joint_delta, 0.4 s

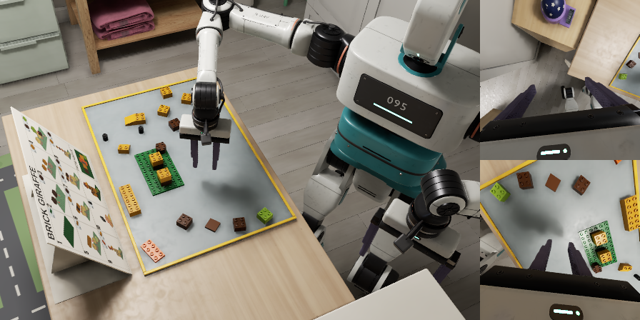R joints 97 80 -103 116 -92 84 5, 373 -385 84, 0 0 -100, 51 -86 0, 42. L joints 113 36 -91 89 -72 103 -125, 475 180 285, 0 0 -100, 0 -100 0, 128. Torso joints 326. Base. Camera 1082 162 1193, -54 -33 -77, -58 81 6

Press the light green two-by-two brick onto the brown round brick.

R501374473558492466862500 L500500500500500500500500 B500500500
